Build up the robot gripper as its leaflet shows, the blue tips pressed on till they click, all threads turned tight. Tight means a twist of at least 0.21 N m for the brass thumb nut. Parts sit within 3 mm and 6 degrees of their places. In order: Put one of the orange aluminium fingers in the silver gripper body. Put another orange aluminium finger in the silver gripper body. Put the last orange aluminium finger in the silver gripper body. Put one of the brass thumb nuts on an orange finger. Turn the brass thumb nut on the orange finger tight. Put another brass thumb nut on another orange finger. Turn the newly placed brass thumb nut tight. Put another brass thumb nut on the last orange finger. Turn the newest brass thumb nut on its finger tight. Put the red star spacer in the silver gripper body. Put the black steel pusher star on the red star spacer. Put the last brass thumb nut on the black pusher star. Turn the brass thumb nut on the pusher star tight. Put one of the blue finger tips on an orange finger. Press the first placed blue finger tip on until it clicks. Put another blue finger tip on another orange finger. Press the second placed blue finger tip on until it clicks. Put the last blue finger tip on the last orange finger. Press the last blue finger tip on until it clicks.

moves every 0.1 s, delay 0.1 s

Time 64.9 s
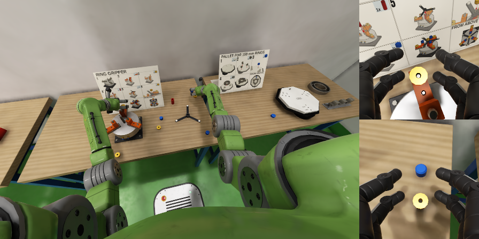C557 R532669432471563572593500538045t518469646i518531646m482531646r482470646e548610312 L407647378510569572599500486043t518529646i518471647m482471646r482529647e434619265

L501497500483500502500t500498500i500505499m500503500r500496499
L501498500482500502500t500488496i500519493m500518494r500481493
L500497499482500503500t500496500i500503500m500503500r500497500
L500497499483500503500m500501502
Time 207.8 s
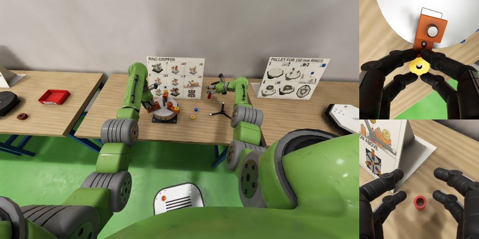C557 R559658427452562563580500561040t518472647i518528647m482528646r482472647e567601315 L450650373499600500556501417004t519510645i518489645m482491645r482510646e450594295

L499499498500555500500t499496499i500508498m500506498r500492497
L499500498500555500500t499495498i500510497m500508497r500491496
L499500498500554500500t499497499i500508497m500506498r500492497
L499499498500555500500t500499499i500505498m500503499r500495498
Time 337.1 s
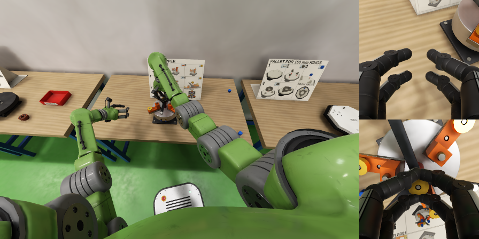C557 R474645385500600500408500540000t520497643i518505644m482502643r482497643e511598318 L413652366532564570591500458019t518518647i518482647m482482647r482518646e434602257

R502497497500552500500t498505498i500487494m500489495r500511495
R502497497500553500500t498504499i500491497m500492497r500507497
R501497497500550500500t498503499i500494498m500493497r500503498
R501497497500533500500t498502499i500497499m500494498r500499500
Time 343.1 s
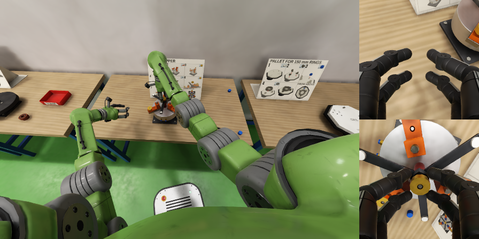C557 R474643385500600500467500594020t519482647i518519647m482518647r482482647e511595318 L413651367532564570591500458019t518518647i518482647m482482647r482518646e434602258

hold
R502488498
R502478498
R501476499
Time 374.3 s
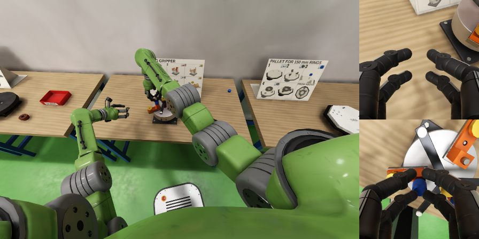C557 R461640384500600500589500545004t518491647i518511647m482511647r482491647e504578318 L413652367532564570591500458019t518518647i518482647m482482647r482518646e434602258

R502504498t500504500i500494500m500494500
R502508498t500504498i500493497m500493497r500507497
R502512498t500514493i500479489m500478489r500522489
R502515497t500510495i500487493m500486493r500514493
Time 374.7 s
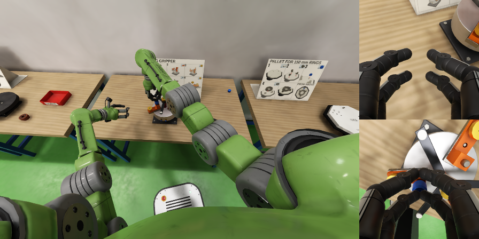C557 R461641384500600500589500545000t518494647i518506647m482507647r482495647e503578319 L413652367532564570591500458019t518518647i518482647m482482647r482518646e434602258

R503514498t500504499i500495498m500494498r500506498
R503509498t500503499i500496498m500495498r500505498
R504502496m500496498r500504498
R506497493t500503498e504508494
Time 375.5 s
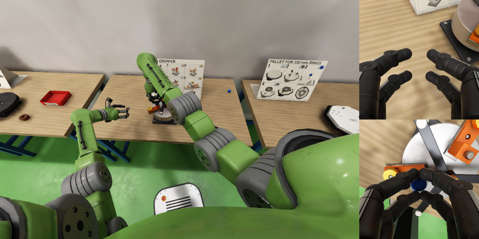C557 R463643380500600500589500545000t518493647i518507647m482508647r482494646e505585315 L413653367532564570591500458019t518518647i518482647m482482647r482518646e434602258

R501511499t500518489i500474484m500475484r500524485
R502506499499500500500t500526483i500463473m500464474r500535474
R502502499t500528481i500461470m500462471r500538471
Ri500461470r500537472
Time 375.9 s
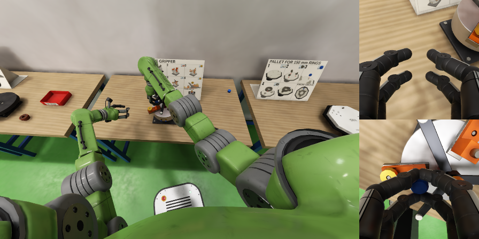C557 R463647380500600500589500545000t519497644i518504644m482506644r482496644e506587315 L413653367532564570591500458019t518518647i518482647m482482647r482518646e434602258

Rt499523485i500466476m500465476r500534476
Rt499526482i500463472m500462472r500537472
R502499499i500462471r500538472
R502498499
Rt500524484i500465474m500464475r500535475
Rt500519489i500472482m500471482r500528482
Rt500520488i500470480m500469481r500530481
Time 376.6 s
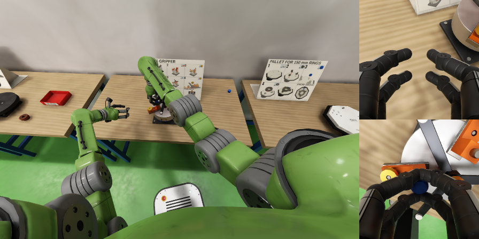C557 R463646380500600499589500545000t519497644i518504645m482506644r482497644e506587315 L413653367532564570591500458019t518518647i518482647m482482647r482518646e434602258

Rt499519489i500471481m500470482r500529482
Ri500472482m500472483r500528483
R501500499t499511493i500481489m500480489r500519489
Rt500498499i500498498m500497498r500502498
Rt500487501i500512501m500509501r500489501
R501501499t500488502i500513502m500511502r500488502
Ri500512502m500509501r500488502
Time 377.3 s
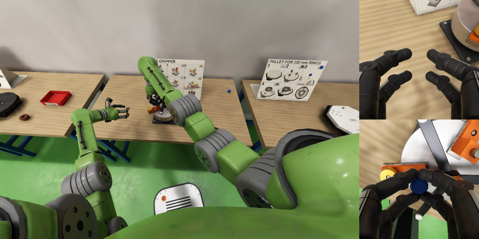C557 R463646380500600499589500545000t519492645i518506645m482508645r482494645e506587315 L413652367532564570591500458019t518518647i518482647m482482647r482518646e434602258

R502497499
R502488498i500502500m500502500r500498500
R502479498
R501473498
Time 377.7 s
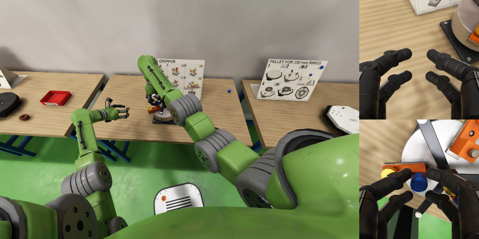C557 R463644380500600500589500545017t519484647i518517646m482517646r482483646e506586315 L413653367532564570591500458019t518518647i518482647m482482647r482518646e434602258

R502471499
R502475499e499489503 Le499499502
R502482499e499496503
R501490499e498498502
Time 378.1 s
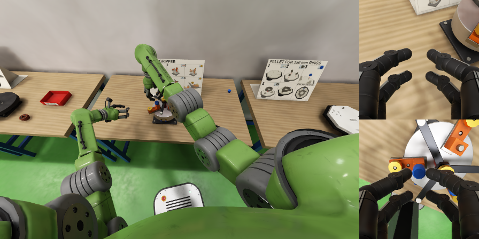C557 R463633380500600500589500545017t519483647i518517646m482517646r482483646e506580315 L413652367532564570591500458019t518518647i518482647m482482647r482518646e434602258

Re499498501
hold
hold
B502498503
B507490512
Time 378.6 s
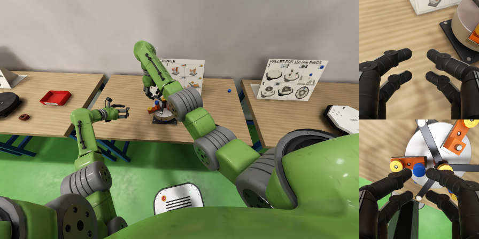C557 R463631380500600500589500545017t519483647i518517646m482517646r482483646e505579316 L413652367532564570591500458019t518518647i518482647m482482647r482518646e434602258

B515478524
B523467536
B530459545
B534454551
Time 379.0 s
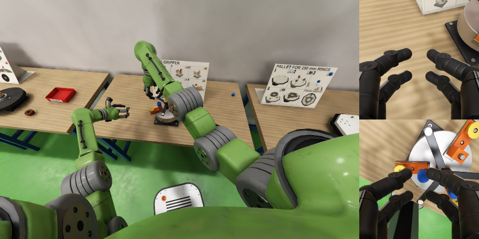C556 R464631381500600500589500545017t519483647i518517646m482517646r482483646e508579318 L414652368533564570591500458019t518518647i518482647m482482647r482518646e436602260

B536451554
R499499498 B536451555
B535454552
B531459546
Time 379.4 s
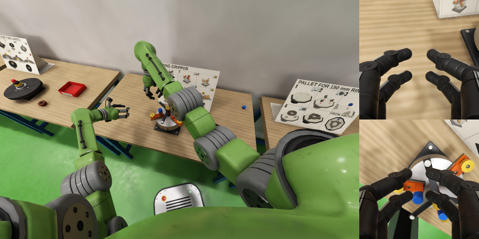C557 R463631380499600499589501545017t519483647i518517646m482517646r482483646e504579315 L413652367532564569591500458019t518518647i518482647m482482647r482518646e433602257

B524467537
B516477526
B508488514
hold
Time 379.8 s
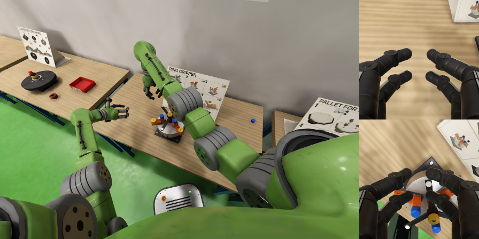C557 R463631379499600499589501545017t519483647i518517646m482517646r482483646e505579315 L413652366532564569591500458019t518518647i518482647m482482647r482518646e434602256

hold
hold
hold
hold
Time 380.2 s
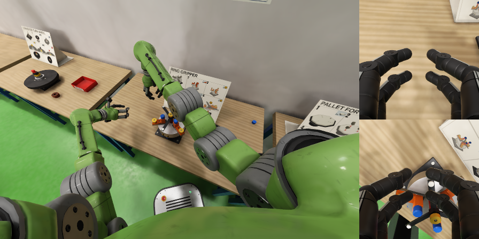C557 R463631380500600500589500545017t519483647i518517646m482517646r482483646e506579316 L413652367532564570591500458019t518518647i518482647m482482647r482518646e435602258

hold
hold
hold
hold
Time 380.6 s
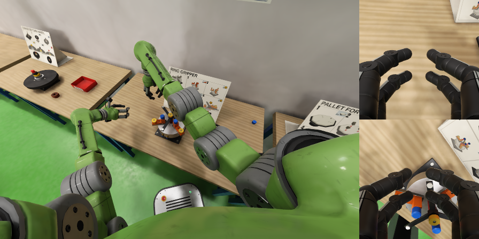C557 R463631380500600499589501545017t519483647i518517646m482517646r482483646e505579315 L413652366532564570591500458019t518518647i518482647m482482647r482518646e434602257

R503499497
R515501495t500499500i500501500m500501500r500499500
R529504492
R542506489t500499500
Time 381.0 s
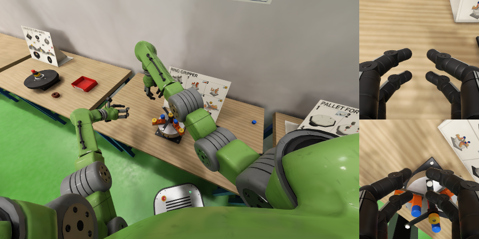C557 R464631380500600500589500545017t519483647i518517646m482517646r482483646e507581315 L413652367532564570591500458019t518518647i518482647m482482647r482518646e434602258

R550507486
R554508484
R554508484
R553508485499500499500
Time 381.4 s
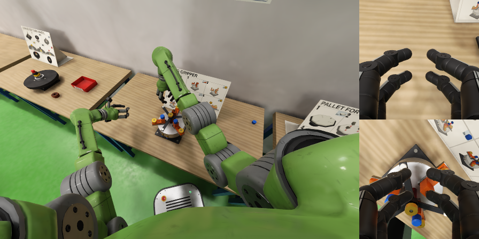C557 R482634375499600500589501545019t519482647i518518646m482518647r482482646e519590306 L413652367532564570591500458019t518518647i518482647m482482647r482518646e434602258

R552509485
R552509484
R553509483
R552510482e522516480 Le500500502
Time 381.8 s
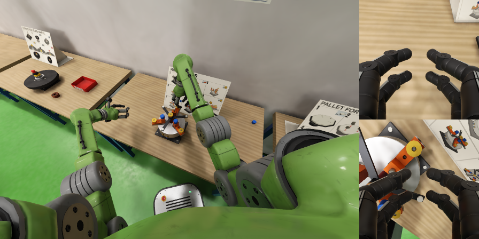C557 R504638369499600501589500545019t519482647i518518646m482518647r482482646e532596297 L413652367532564570591500458019t518518647i518482647m482482647r482518646e434602258

R551511481e521517479
R551512482e519516481 Le500500501
R552512483e518515483
R552512486e517515487 Le500501501
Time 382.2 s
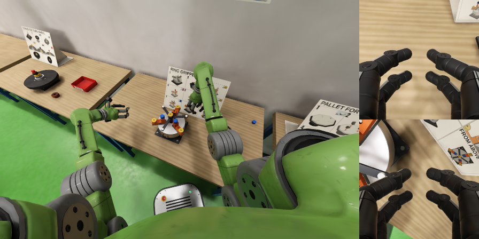C557 R528643361499600501589500545019t519482647i518518646m482518647r482482646e541603288 L413652367532564570591500458019t518518647i518482647m482482647r482518646e433602258

R552513490
R553513494
R553514496
R553513499
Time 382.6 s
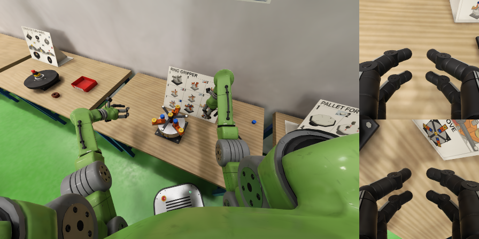C557 R548647357499600500589501545019t519482647i518518646m482518647r482482646e548608283 L413652367532564570591500458019t518518647i518482647m482482647r482518646e433602258

R552512502
R552511506
R552511508
R552511509501499499500
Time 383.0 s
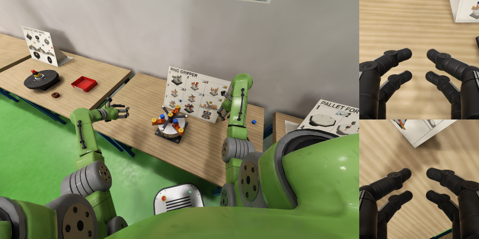C557 R573654358499600499589501545019t519482647i518518646m482518647r482482646e555612286 L413652367532564570591500458019t518518647i518482647m482482647r482518646e433602258

R552510509
R552509508
R552509507
R552509505
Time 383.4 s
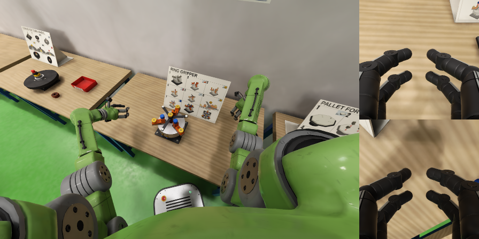C557 R596659362499600499589501546019t519482647i518518646m482518647r482482646e565612294 L413652367532564570591500458019t518518647i518482647m482482647r482518646e433602258

R553508505
R553507504e529497515 Le499499501
R552507504
R547509503
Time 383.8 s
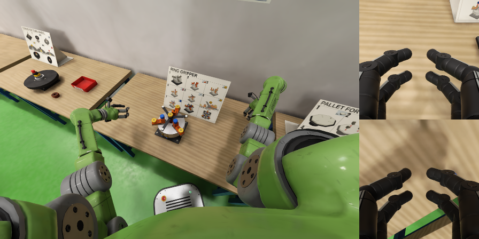C557 R618663365499600499589502546019t519482647i518518646m482518647r482482646e578610301 L413652367532564570591500458019t518518647i518482647m482482647r482518646e433602258

R539510502
R524513501
R509514501
R500509500
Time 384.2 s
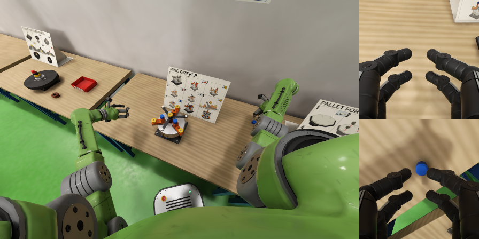C557 R635669366499600499589501546019t519482647i518518646m482518647r482482646e588606305 L413652367532564570591500458019t518518647i518482647m482482647r482518646e433602258

hold
hold
hold
hold
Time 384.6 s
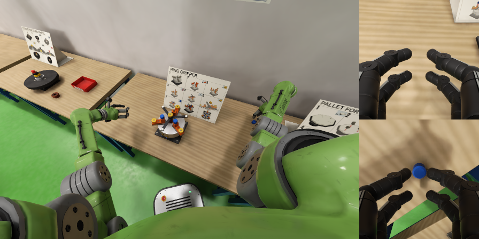C557 R636671366500600500589500546019t519482647i518518646m482518647r482482646e588607305 L413652367532564570591500458019t518518647i518482647m482482647r482518646e433602258

hold
hold
R498498500
hold
hold
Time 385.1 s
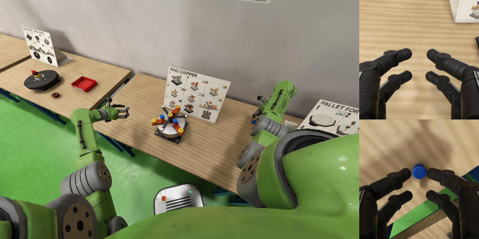C557 R635671366500600500589500546019t519482647i518518646m482518647r482482646e588607305 L413652367532564570591500458019t518518647i518482647m482482647r482518646e433602258

hold
R499508499
R499516499
R499519499
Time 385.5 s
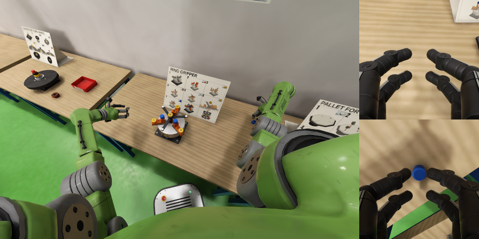C557 R635674367500600500589500546019t519482647i518518646m482518647r482482646e588607305 L413652367532564570591500458019t518518647i518482647m482482647r482518646e433602258

R500517499t500504500i500498500m500497500r500502500
R499515499t500506500i500495500m500495500r500505500
R499512499t500506500
R499506499t500506500i500495500m500495500r500505500
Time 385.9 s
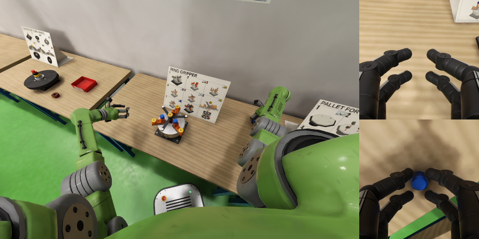C557 R635681367500600500589500546012t519487647i518515646m482515647r482485647e588609306 L413652367532564570591500458019t518518647i518482647m482482647r482518646e433602258

Rt500506500i500495500m500495500r500505500
Rt500506500i500495500m500495500r500505500
Rt500505500i500495500m500495500r500505500
Ri500495500m500495500r500505500
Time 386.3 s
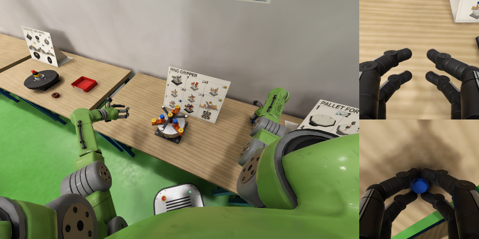C557 R635682367500600500589500546000t519494647i518510647m482509647r482490647e588609306 L413652367532564570591500458019t518518647i518482647m482482647r482518646e433602258

Ri500495500m500495500r500505500
Rt500513493i500483492m500484492r500516492
R499498499t500520489i500473484m500473484r500526485
R499490499t499525484i500466477m500466477r500533478
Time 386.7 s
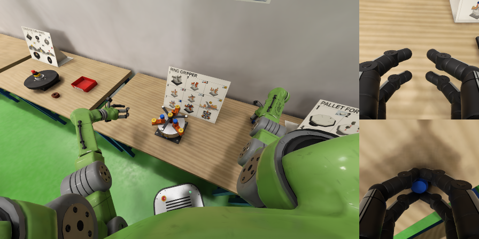C557 R635682367500600500589500546000t519496647i518507647m482506647r482494646e588609306 L413652367532564570591500458019t518518647i518482647m482482647r482518646e433602258

R499480499t499530478i500459467m500459467r500540468
R499478498m500460468
R499482498i500459468r500539469
R499488498
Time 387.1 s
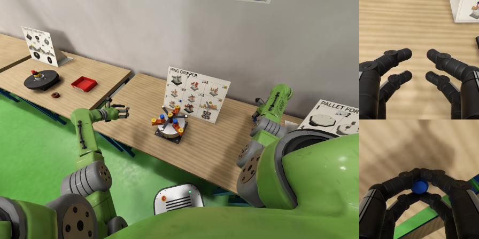C557 R635675367500600500589500546000t519497646i518506646m482505646r482496645e588608305 L413652367532564570591500458019t518518647i518482647m482482647r482518646e433602258

hold
R500499499
hold
hold
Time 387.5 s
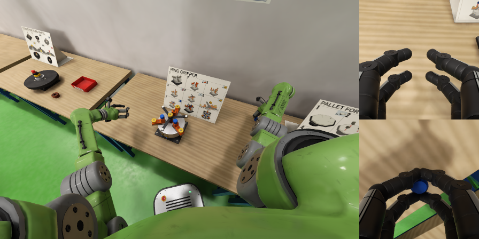C557 R635674367500600500589500546000t519497646i518506646m482505646r482496645e588607305 L413652367532564570591500458019t518518647i518482647m482482647r482518646e433602258

R484495498500498500500
R468490498500496500500
R456487498500494500500e473517490
R449485499500493500500
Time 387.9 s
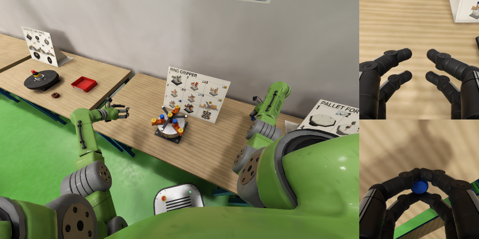C557 R627671366500600500587500549000t519497646i518506646m482505646r482496645e583610303 L412652367532564570591500458019t518518647i518482647m482482647r482518646e433602258

R445486499500493500500
R445486498500492501500
R445486498499492501500
R446485498499493501500
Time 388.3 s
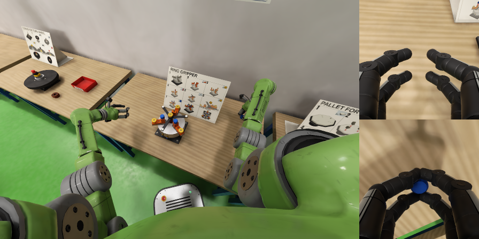C557 R607666366501600501582499558000t519497646i518506646m482505646r482496645e571616298 L413652367532564570591500458019t518518647i518482647m482482647r482518646e433602258

R446485499499493501500
R445485499499492501500e478499495
R445485499499492501500
R446486499499493501500
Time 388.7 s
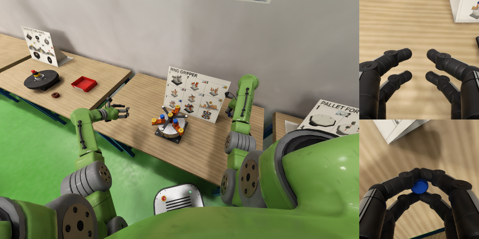C557 R581659366501600501574499568000t519497646i518506646m482505646r482496645e560616294 L413652367532564570591500458019t518518647i518482647m482482647r482518646e433602258

R446486498500493501500
R445486498500492501500
R445485498499492501500
R445485499499492501500
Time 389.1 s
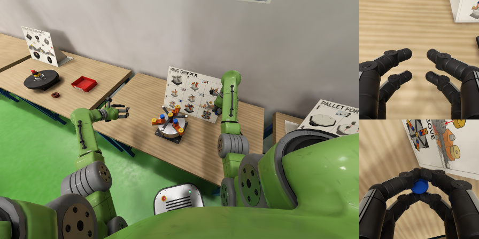C557 R558653365501600501566499575000t519497646i518506646m482505646r482496645e552613291 L413652367532564570591500458019t518518647i518482647m482482647r482518646e433602258

R446485499499493501500
R446485498500493501500
R447485498500493501500
R447486498500492501500e481482504 Le499501501
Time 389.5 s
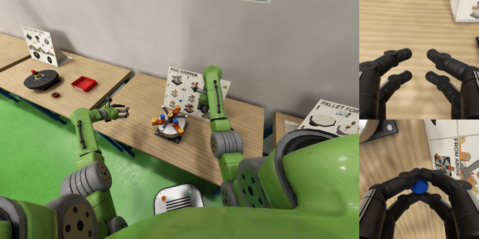C557 R535647365501600501557499582000t519497646i518506646m482505646r482496645e544607291 L413652367532564570591500458019t518518647i518482647m482482647r482518646e434602258

R447485499500492501500e480483506 Le499502501
R447485499501493500500
R447486498501493500500
R448486498501493501500
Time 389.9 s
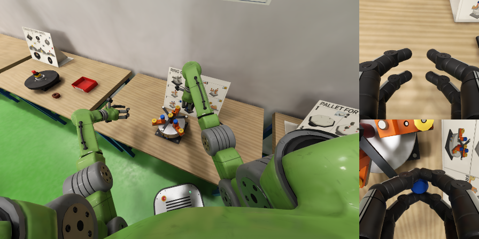C557 R511642365501600501548499588000t519497646i518506646m482505646r482496645e535602293 L413653367532564570591500458019t518518647i518482647m482482647r482518646e434604258

R454490498500493501500
R462496498500494501500
R478506499e489505504
R492513499501499501500e496513502 Le499497502
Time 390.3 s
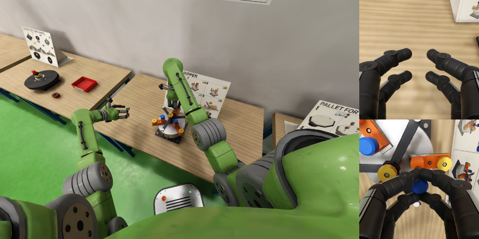C557 R493639364501600501539499592000t519497646i518506646m482505646r482496645e526597296 L413653367532564570591500458019t518518647i518482647m482482647r482518646e434603258

R499510499
hold
R502501498
hold
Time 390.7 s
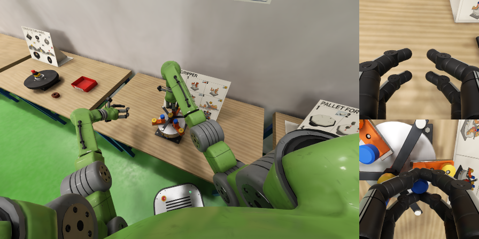C557 R492642364500600502539498592000t519497646i518506646m482505646r482496645e525599296 L413652367532564570591500458019t518518647i518482647m482482647r482518646e434602258

R501500499
R502501500
R503503500
hold
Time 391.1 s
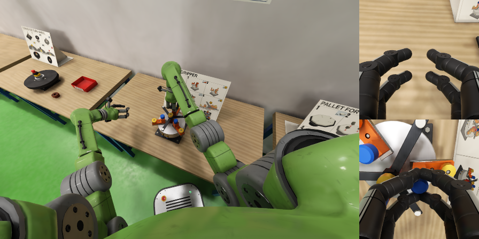C557 R492642364500600502539498592000t519497646i518506646m482505646r482496645e525600296 L413652367532564570591500458019t518518647i518482647m482482647r482518646e434602258

hold
hold
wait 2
R502500499
hold
